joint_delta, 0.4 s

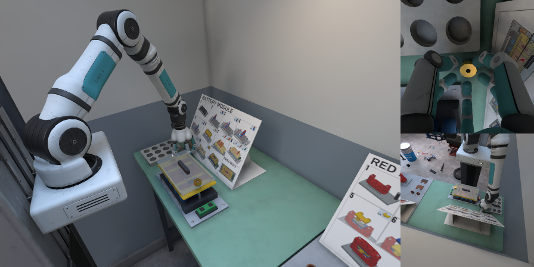R joints -33 47 106 0 27 88, 485 278 27, 0 0 -100, 58 -82 0, 39, tips 0 -28 147, 26 -8 147, 16 22 147, -16 22 147, -26 -8 147. Torso joints 801. Base. Camera 161 -600 656, 38 78 -49, 87 -48 -10

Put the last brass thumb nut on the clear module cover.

R500514496500489500500t500500501i500500500m501501500r500501500l500500500 B500500500
